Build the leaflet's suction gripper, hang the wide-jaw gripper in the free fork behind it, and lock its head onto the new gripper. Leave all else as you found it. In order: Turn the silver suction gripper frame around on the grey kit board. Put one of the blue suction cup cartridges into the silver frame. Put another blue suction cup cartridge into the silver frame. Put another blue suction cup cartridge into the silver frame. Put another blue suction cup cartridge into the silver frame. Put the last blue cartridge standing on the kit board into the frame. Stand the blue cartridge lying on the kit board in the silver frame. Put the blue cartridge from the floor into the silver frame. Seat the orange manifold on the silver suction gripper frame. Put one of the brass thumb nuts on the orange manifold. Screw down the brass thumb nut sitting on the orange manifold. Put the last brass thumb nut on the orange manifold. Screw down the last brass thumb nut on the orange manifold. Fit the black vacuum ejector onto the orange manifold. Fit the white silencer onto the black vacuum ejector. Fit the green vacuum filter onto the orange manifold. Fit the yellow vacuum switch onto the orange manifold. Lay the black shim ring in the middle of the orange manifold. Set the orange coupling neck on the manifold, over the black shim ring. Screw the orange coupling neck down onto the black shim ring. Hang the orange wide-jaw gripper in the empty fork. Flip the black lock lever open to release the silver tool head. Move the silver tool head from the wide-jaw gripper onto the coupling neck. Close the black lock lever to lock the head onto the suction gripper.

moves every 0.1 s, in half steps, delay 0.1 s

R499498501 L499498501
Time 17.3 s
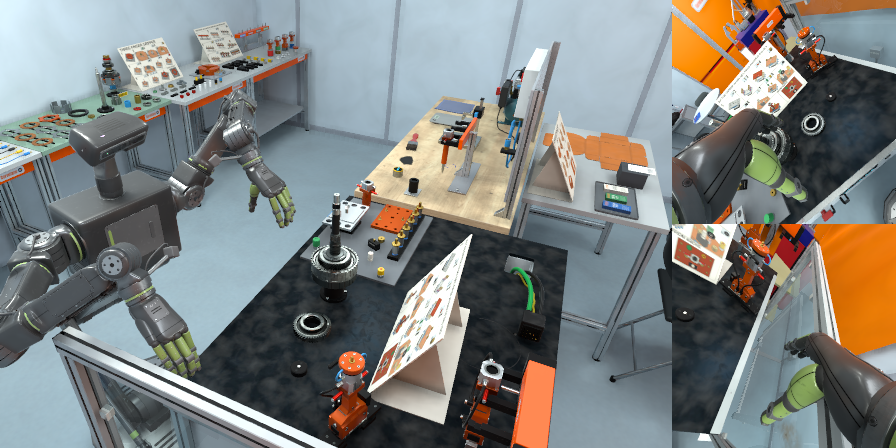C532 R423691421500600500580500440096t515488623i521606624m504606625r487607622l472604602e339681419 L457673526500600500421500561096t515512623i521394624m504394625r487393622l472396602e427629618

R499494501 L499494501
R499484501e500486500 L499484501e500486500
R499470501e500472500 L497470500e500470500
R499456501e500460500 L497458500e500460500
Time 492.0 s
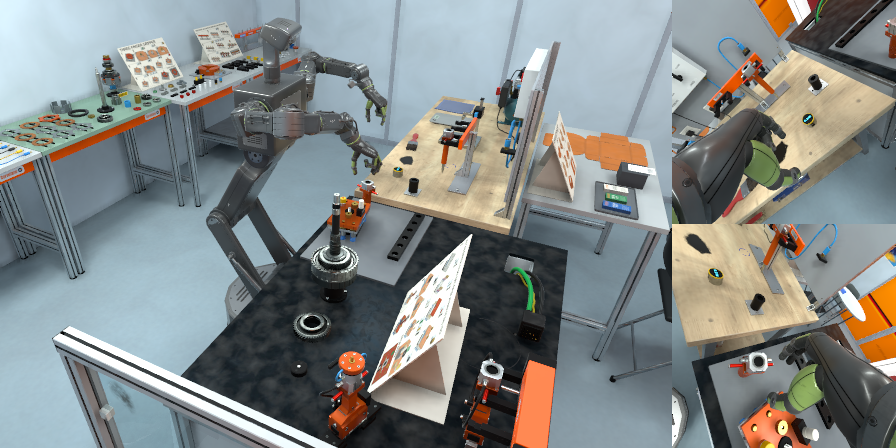C532 R533700657498600499595502530054t515512624i524581626m506582626r490540566l478540559e469630588 L551692767500600500416500554034t515487624i515420625m506457574r490460566l479461560e475647832

R514514534504434499500
R507520521503454500500
R503520509501474499500
R499512501501488499500
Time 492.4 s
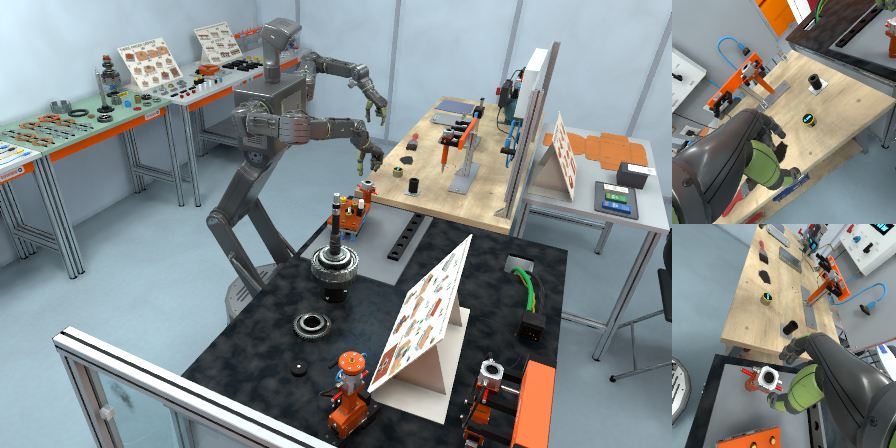C532 R537702663499600500573501568054t515512624i524581626m506582626r490540566l478540559e473636590 L551692767500600500416500554034t515487624i515420625m506457574r490460566l479461560e475648832

hold
hold
hold
hold
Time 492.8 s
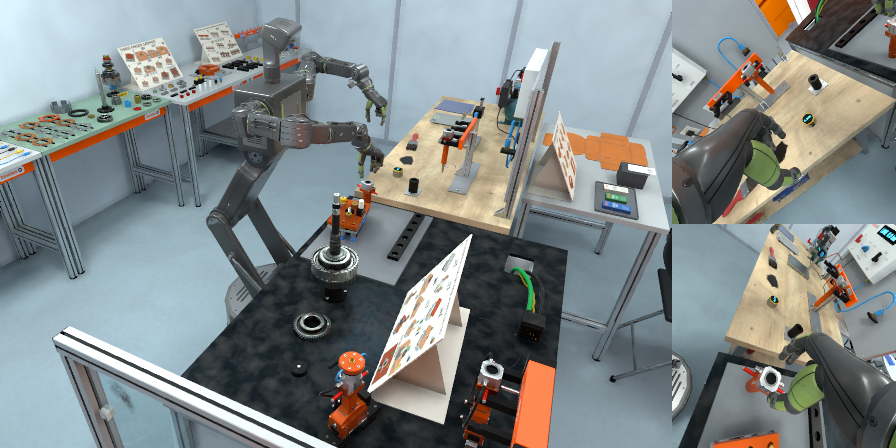C532 R537705664500600500567500574054t515512624i524581626m506582626r490540566l478540559e473638589 L551692767500600500416500554034t515487624i515420625m506457574r490460566l479461560e475648832

R500516500500502500500
R503534500499504499500
R500544500e513514507
R499544499500502500500t500501500m500499500e511516506
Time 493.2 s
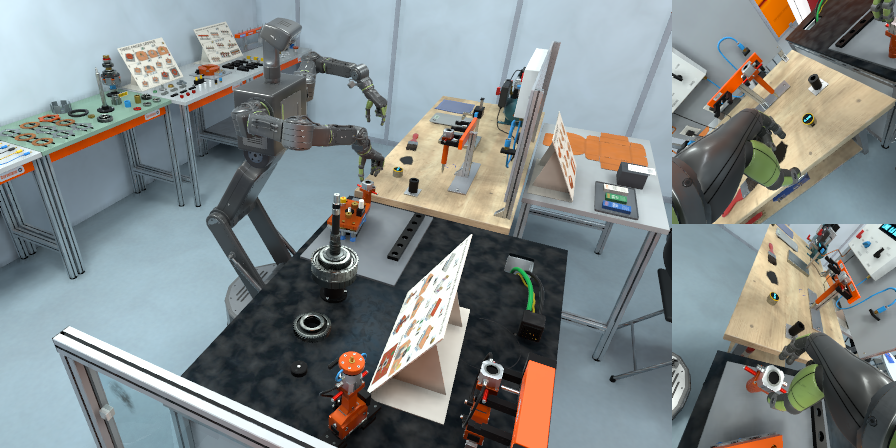C532 R538709664500600500568500573054t515512624i524581626m506582626r490540566l478540559e475639590 L551692767500600500416500554034t515487624i515420625m506457574r490460566l479461560e475648832

R499534499t500508499i500496499m500496499r500500499l501500499e508516503
R499522499t500501500i500499500m500499500r500499500l501500500e507512504
R497512500t500510499i500495500m500495499r500500499l500500499
Rt500498500i500501500m500500501r500500501l500500501
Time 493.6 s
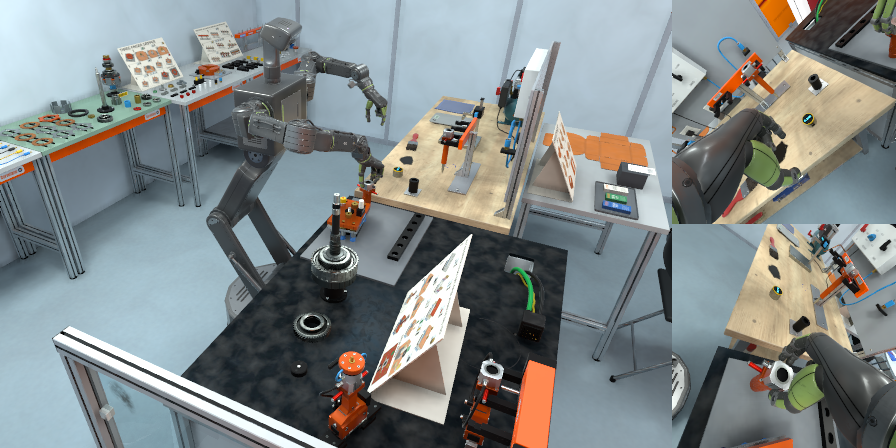C532 R538717664500600500569500572048t515516624i524579625m506579625r490540566l479539559e476642591 L551693767500600500416500554034t515487624i515420625m506457574r490460566l479461560e475647832

R497496500i500501500
Rt500503500i500495500m500495500
Rt500504500i500495500
Ri500495500m500494499r500500499
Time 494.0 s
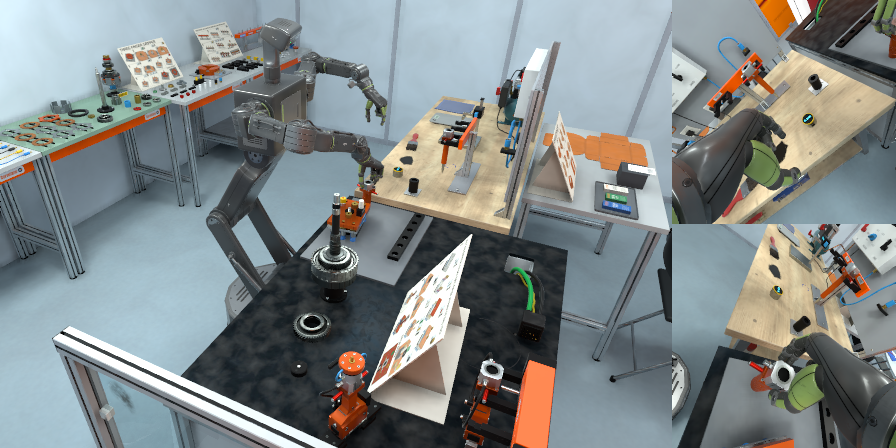C532 R538717664500600500569500573042t515518624i524576625m506576626r490540567l479539560e477643591 L551692767500600500416500554034t515487624i515420625m506457574r490460566l479461560e475648832

Rt500503500i500495500m500495500
Rt500498500m500495500
Ri500495500m500501500
Rt500509499i500497499m500497499r500500499l500500499
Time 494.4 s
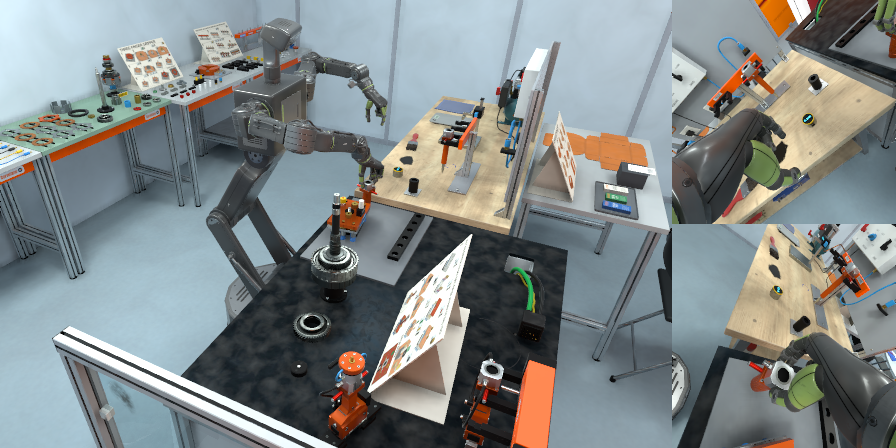C532 R538717664500600500569500572037t515519624i524571625m506571625r490540566l479539560e476643591 L551692767500600500416500554034t515487624i515420625m506457574r490460566l479461560e475648832

Rt501521496i499494498m500493497r500500497l500500497
Rt502524495i499492498m500490497
Rt501516496i499493498m500492497r500500497l501501497
Rt501516496i499491498m500490497r500500497l501501498
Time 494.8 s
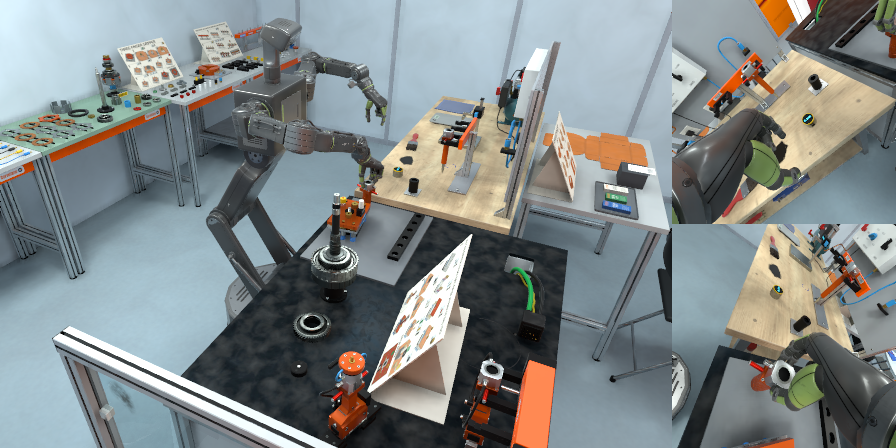C532 R538717664500600500569500572033t516523624i524571625m506571625r490540563l478540557e476643591 L551692767500600500416500554034t515487624i515420625m506457574r490460566l479461560e475648832

Rl501501498
Rr500500497l500500498
hold
Rt501517496m499491497r500501497l500500498
hold
R497494500r500501498l500501498
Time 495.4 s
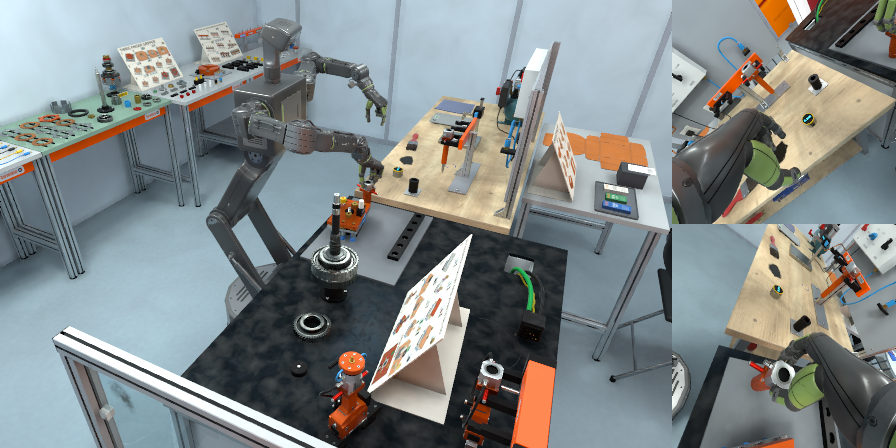C532 R538717664500600500569500572033t515522624i524570625m506570625r490540559l479540554e477643591 L551692767500600500416500554034t515487624i515420625m506457574r490460566l479461560e475648832

hold
hold
Rr499501499l500501499
hold
